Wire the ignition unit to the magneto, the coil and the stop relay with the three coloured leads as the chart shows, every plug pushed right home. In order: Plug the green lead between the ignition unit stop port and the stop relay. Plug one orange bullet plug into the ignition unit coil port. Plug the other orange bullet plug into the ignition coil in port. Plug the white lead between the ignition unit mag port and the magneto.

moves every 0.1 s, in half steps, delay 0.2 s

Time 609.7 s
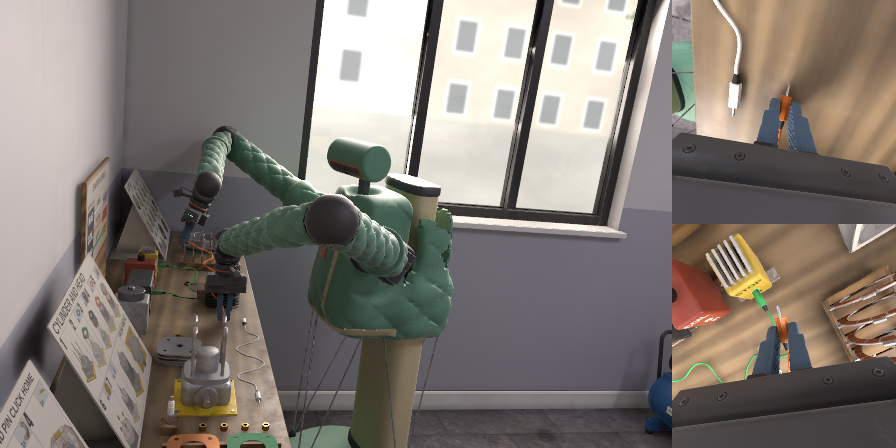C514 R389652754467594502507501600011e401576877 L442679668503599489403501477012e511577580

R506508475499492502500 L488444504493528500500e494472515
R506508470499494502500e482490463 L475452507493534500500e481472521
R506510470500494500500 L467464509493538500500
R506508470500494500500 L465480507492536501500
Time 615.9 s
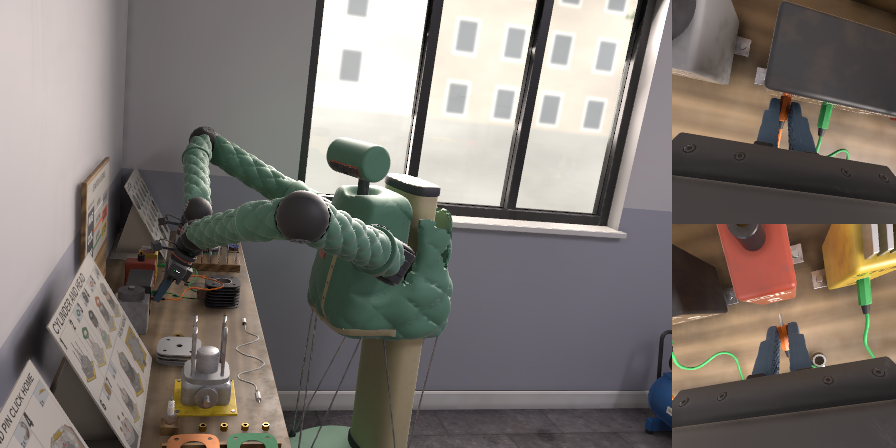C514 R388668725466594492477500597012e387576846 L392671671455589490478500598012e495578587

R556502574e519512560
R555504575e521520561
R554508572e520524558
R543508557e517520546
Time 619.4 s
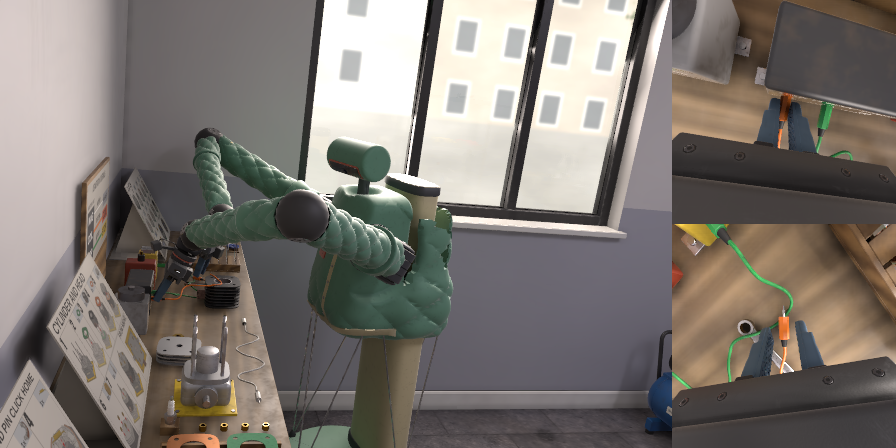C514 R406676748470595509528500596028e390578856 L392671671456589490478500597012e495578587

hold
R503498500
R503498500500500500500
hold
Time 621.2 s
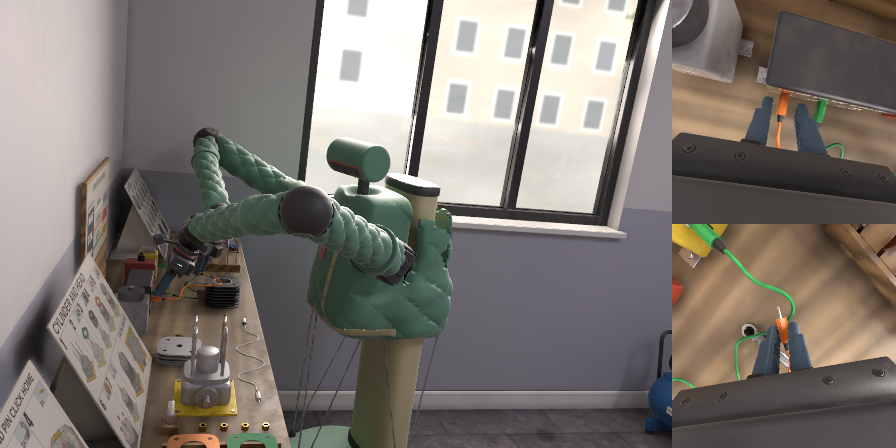C514 R405673747471595511535500594012e389577854 L394665672456589490478500597028e497575588

R469472426500470500500 L537464504e522488493
R467486423499470502500 L537472504e519492494
R465500429499470502500 L538474505e520496492
R464510440499470502500 L538474505e522494493
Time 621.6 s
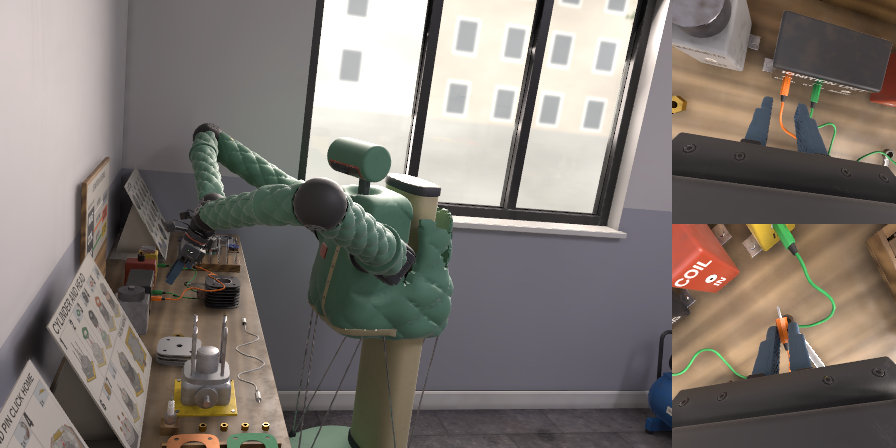C514 R400665734470595505514499599012e389573849 L401656673456589490478500597028e503570587

R466516454499470502500 L537474507
R471520472498470499500 L533476506
R478518487498474499500e490522500 L525482506
R486514495499478502500 L517488504
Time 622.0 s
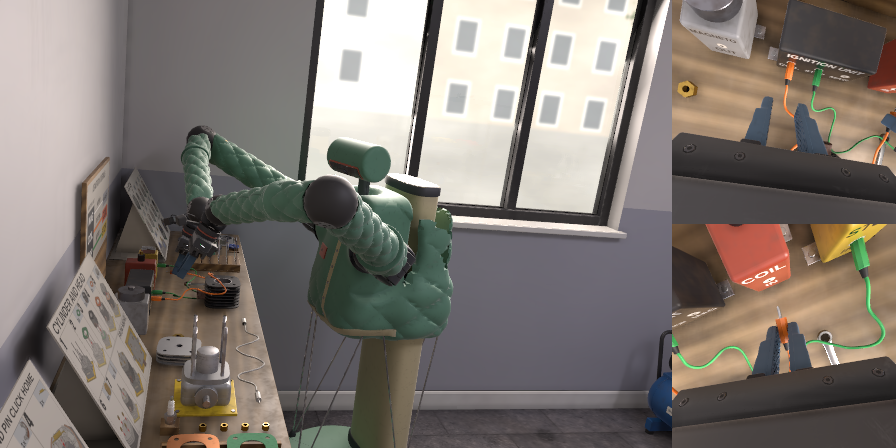C514 R392668722469595498492499600012e386575840 L408651673455589490478500597028e509568586

R494504498499486502500 L509492504
hold
R502498501
hold
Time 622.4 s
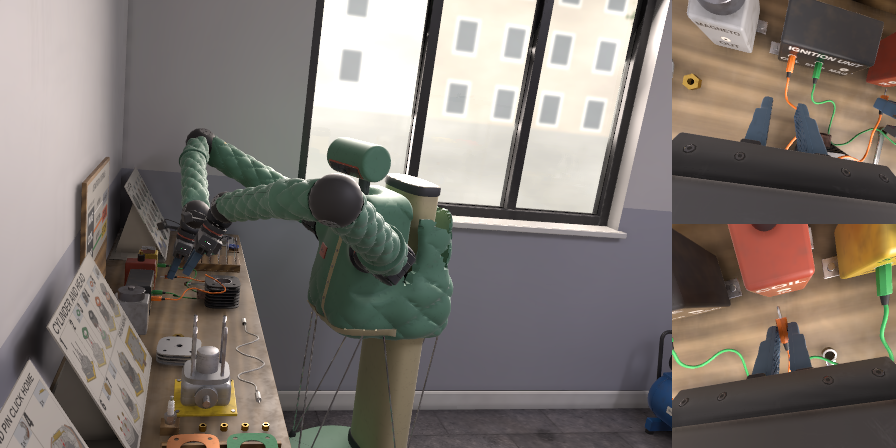C514 R389671720470595493478500598012e385578842 L411649674456589490478500597028e512567585

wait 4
R500496503
hold
hold
hold
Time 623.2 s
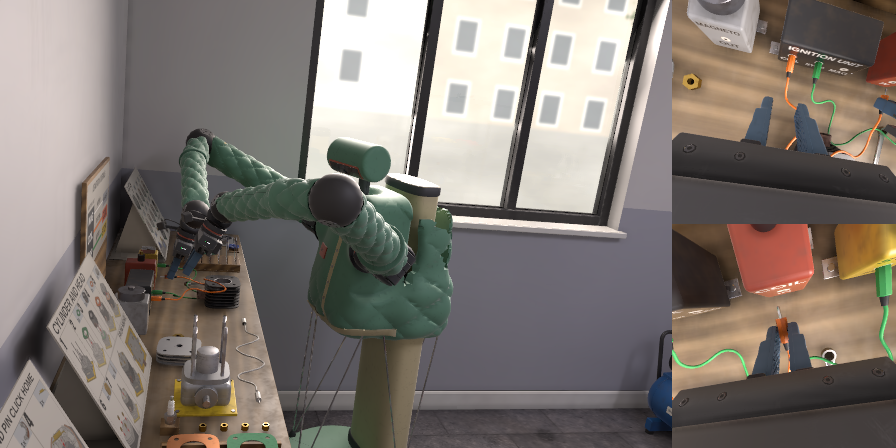C514 R389671721470595493478500598012e385578842 L411649674456589490478500597028e512567585

R497496505499498504500
R491496509500498507500
R489496509498500506500
R488496506499500504500
R489496502
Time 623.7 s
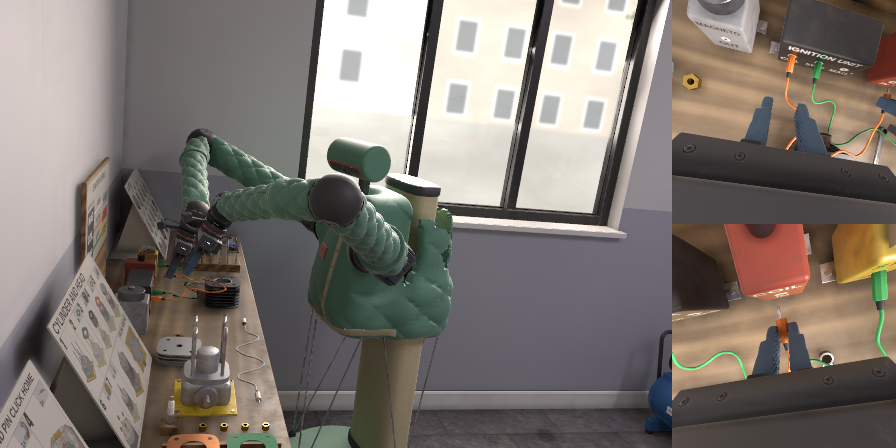C514 R388671722468594493477500597012e385578843 L411649674456589490478500597028e512567585

R487498498499500502500
R485498497
R482498497
R479496495
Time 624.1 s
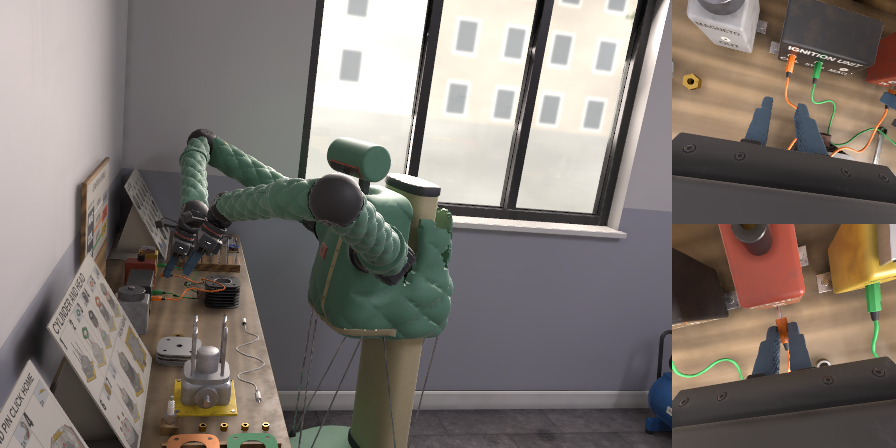C514 R385670722466594492477500597012e385579844 L411649674456589490478500597028e512567585

R479496495
R482496495
hold
hold
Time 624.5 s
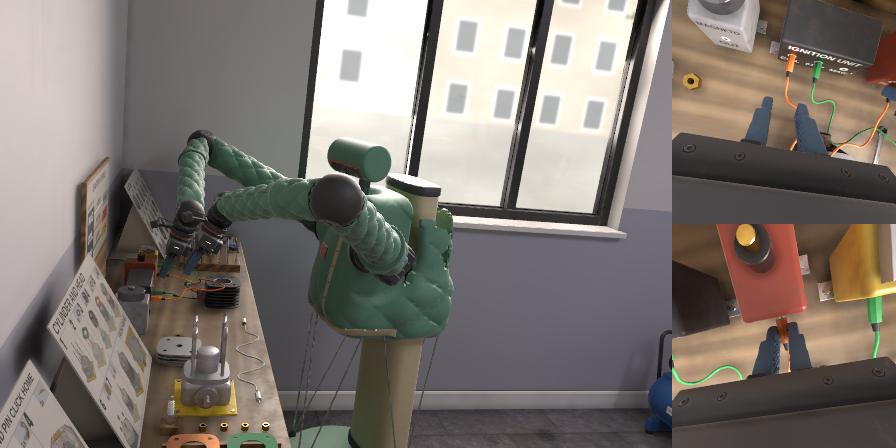C514 R382671721467594492477500597012e385580845 L411649674456589490478500597028e512567585

R498496499
R503496500
R504496501
hold
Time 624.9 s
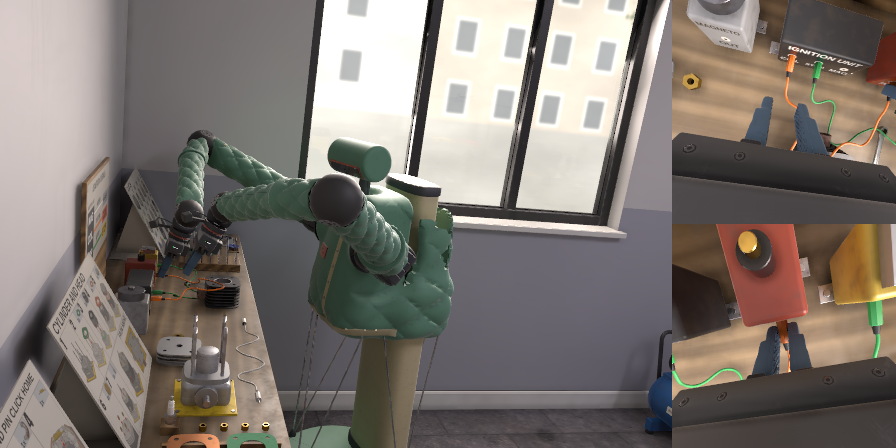C514 R382671721467594492478500597012e385580844 L411649674456589490478500597028e512567585

L504496501
hold
R504496501500500500516
hold
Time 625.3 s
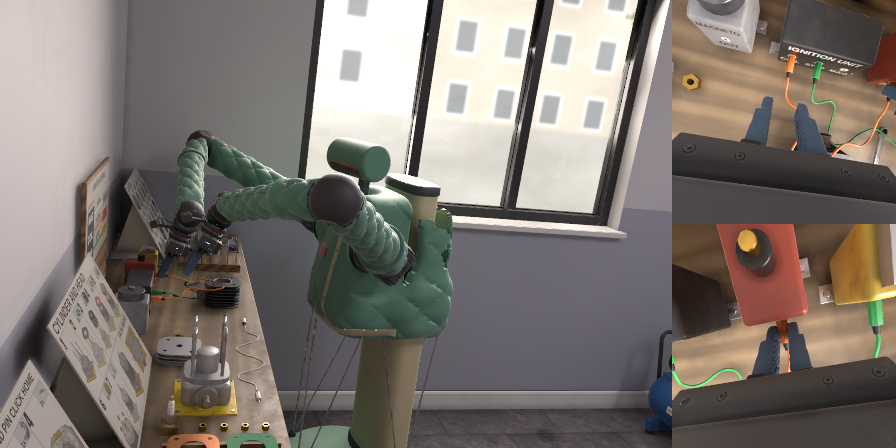C514 R382671721466594492478500597012e385580845 L411649674456589490478500597028e512567585

hold
hold
R502494501 L504498498
R506480502500502500500e502490494 L509498487501492498500
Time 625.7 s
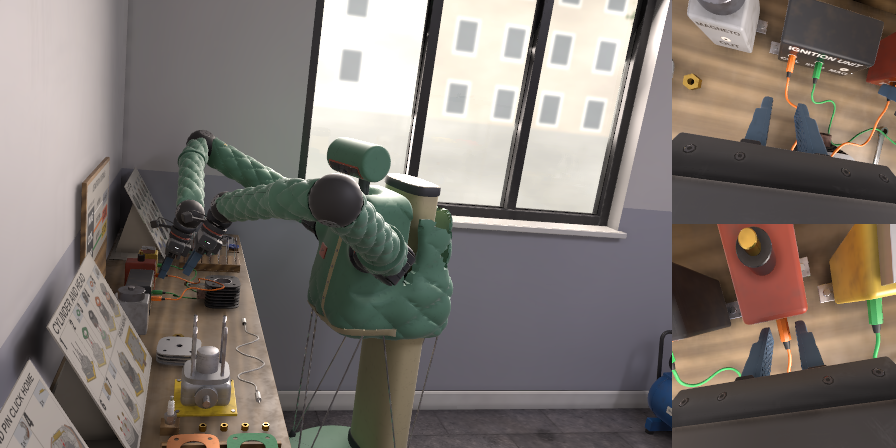C514 R382670721466594492478500597028e385580844 L411649674456589490478500597028e512567585

R513464499500506500500e506480492 L520500472502482497500
R530448492499516502500e507468476 L537502448501474496500
R549442483500526500500 L549506427501470496500
R565446470502532501500 L557506413502468497500e568524467
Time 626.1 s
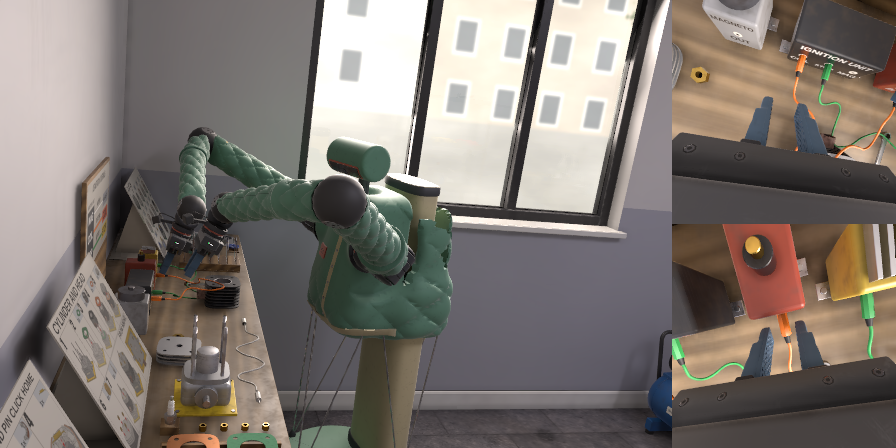C514 R384666721466594493481500598028e386577844 L414650670458590487469500595028e514567584

R575460460503534500500 L559508407502466497500e575526467
R578476455500534500500 L559508410501466496500e575530467
R576492455500532500500 L558508411501468496500e572538470
R573500456500532500500 L557506413501468496500e577540471
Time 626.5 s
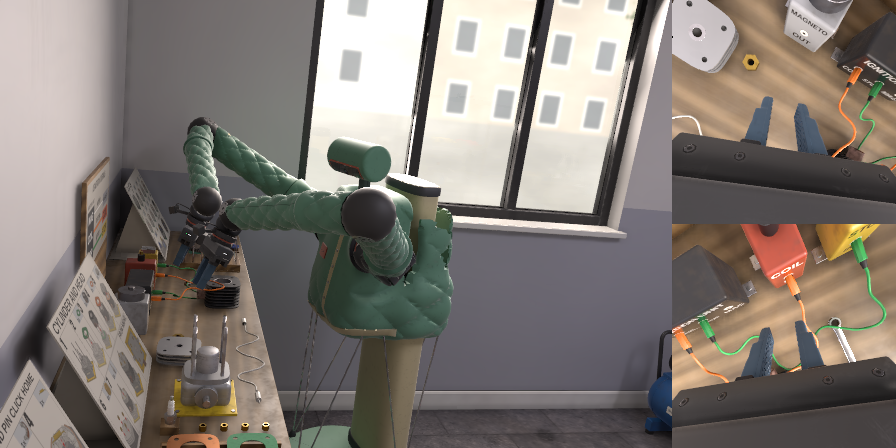C514 R398656715465594502504500600028e388567832 L426651651465591479448499585028e530571577

R576500455500534500500 L558506411502466497500e580542473
R576498455498534499500 L560508412503466495500e578546477
R570498456498532499500 L557506416503468495500e574564474
R569500458500532497500 L557506413502468497500e573580476
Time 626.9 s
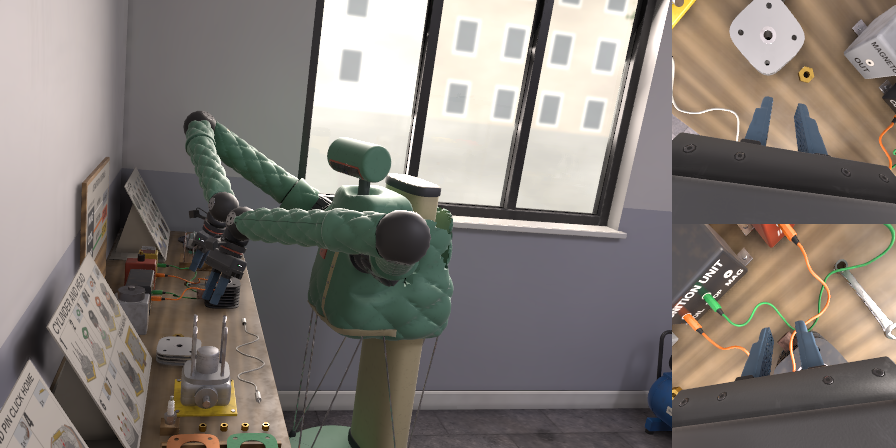C514 R413656705466593510528500596028e389560811 L438654632473592474429499570028e548579571

R567500457501532498500 L557506413502468497500
R567500454500532500500 L558506411502468497500
R564500455500532500500e521492407 L557506413502468497500
R563500456498534499500e525494412 L556506414502468497500
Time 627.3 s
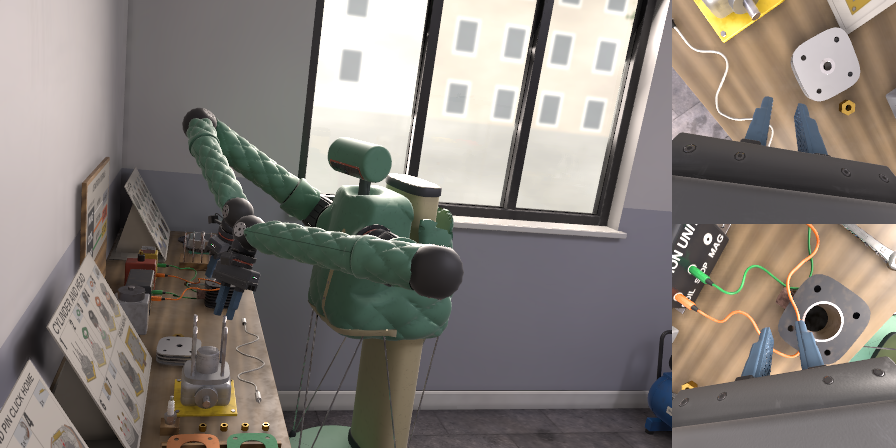C514 R428656695470594518550500586028e392556791 L450656613482594471414499552028e567594566

R564498455498534499500 L556506414502468497500
R562500453498532499500 L558506411503466500500
R560500454500532500500 L557506413503466500500
R560504454500532500500 L557506413504468498500
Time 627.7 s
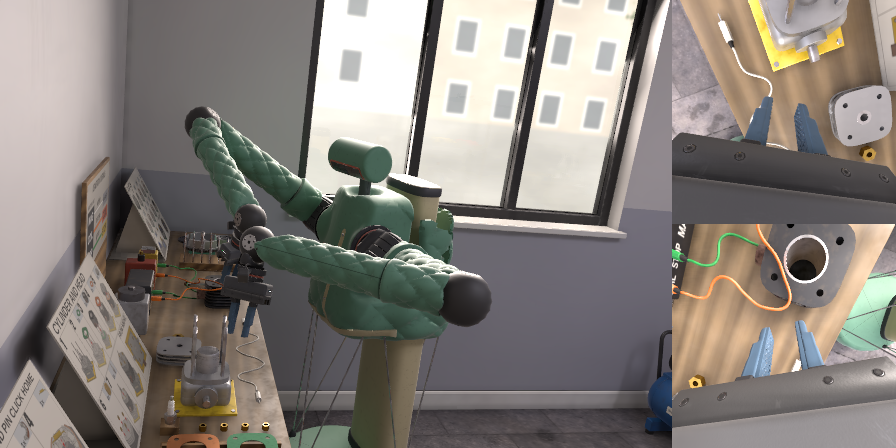C514 R442657684475594524570500571028e398553774 L462658594491595470405500530028e583607566

R557508454500532500500e530506423 L553510418504468498500
R545520461498534499500e525512430 L549518427503468500500
R535532468497534500500 L540524443503468500500
R518538481498532499500 L525528464503468500500
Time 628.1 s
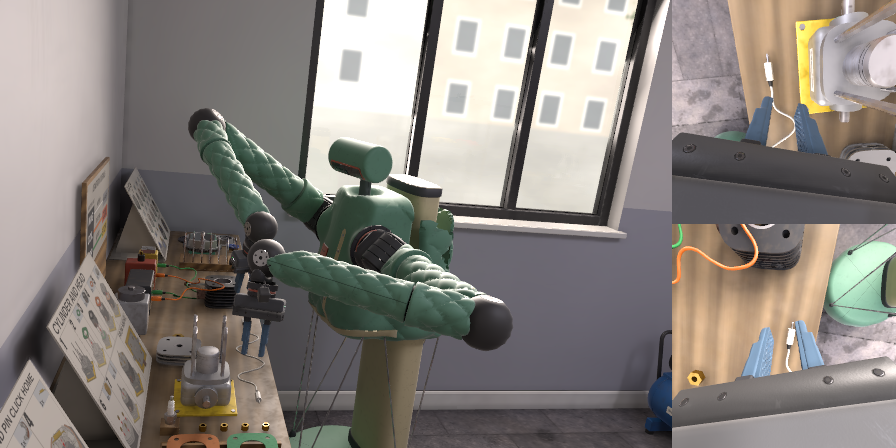C514 R454659674482594530585500553028e404553758 L474661575498596473400500506028e597620568

R504534491498532499500 L513528482503468500500
R497524498500526500500 L503518495503474500500
R497514500500518500500 L502510501501482498500
R502506501500510500500 L502502504500490500500
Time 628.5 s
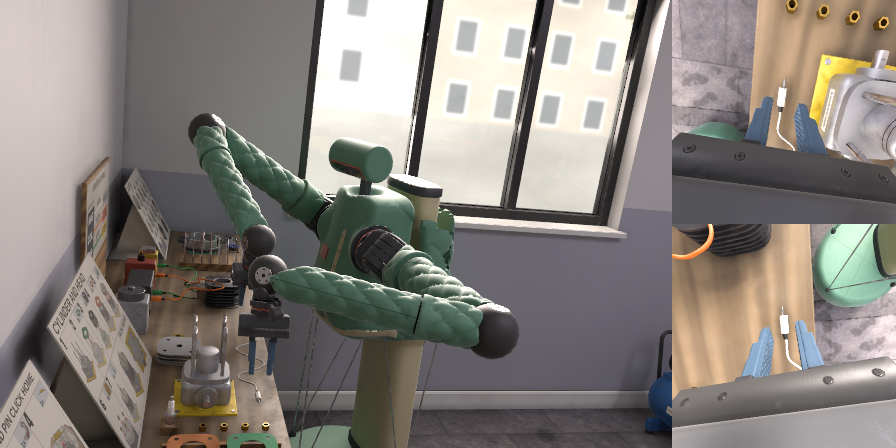C514 R457666670490594533595500531028e406556750 L479667568504597476401500483028e601624569

L502498504
hold
R500496503
hold
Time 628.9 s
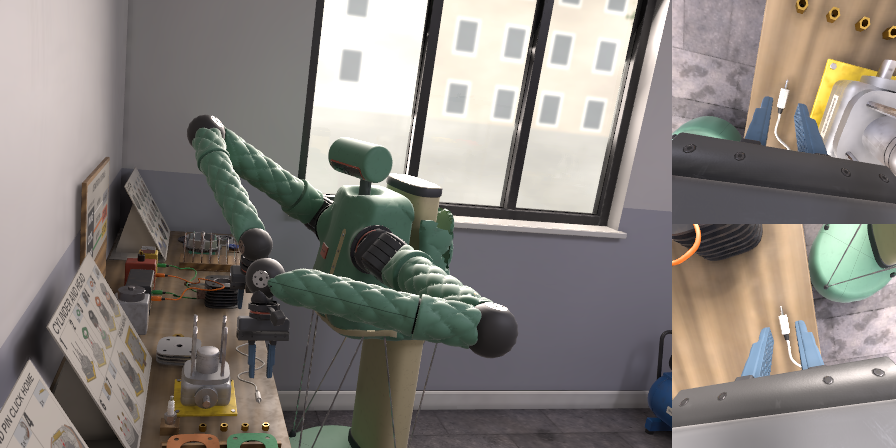C514 R457668670492594534597500525028e406557749 L479668568506597476403500477028e601624569

hold
R499498504 L500496503
L499496504
hold
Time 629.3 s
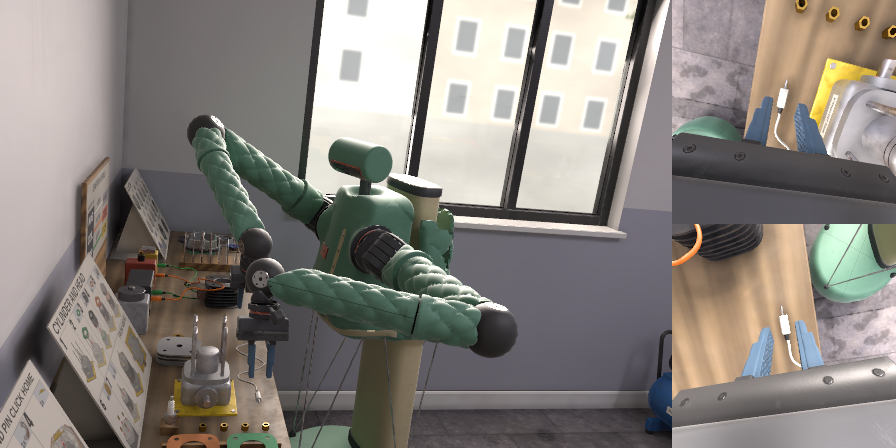C514 R457668670492594534597500525028e406557749 L479668568506597476403501477028e601624569

R500496503
L500496503
hold
R500508503497502500500 L500506503
R499526502 L502524501
R499542502500504500500 L503540500
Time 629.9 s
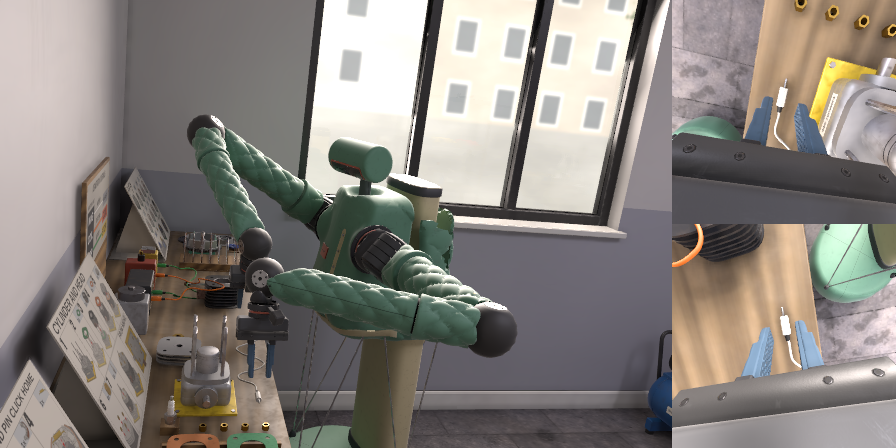C514 R456668670492594534597500525028e406557749 L479668568506597476403501477028e600623569

R499552502500506500500 L503550500
R500544503 L502542501
R502526504497504500500e500518483 L502526504
R502510504 L500508503500500503500
